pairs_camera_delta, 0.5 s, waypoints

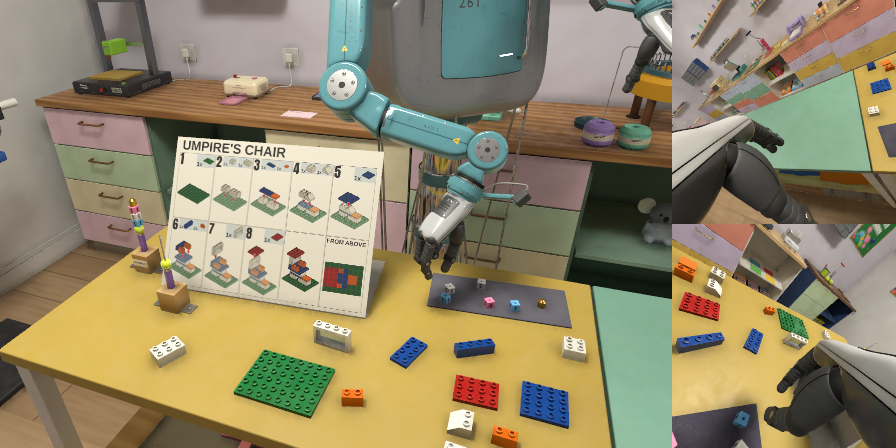R 182 82 876, 2 87 49, -86 26 -44, 12, tips 15 28 124, 16 66 125, 7 44 74. L 564 -229 858, 3 87 49, -32 -45 83, 96, tips 15 12 123, 21 -106 124, 4 -106 125. Base. Camera 580, -2 -87 -49

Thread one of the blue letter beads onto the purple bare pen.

R: position x=+17 y=+17 z=+17 rotation rx=-0.5 ry=+0.2 rz=-0.5 thumb thumb_x=+0 thumb_y=+0 thumb_z=+0 index index_x=+0 index_y=+0 index_z=+0 middle middle_x=+0 middle_y=-1 middle_z=-1 | L: position x=+0 y=+0 z=+0 | base forward=+0 left=+0 turn_left=+0.0
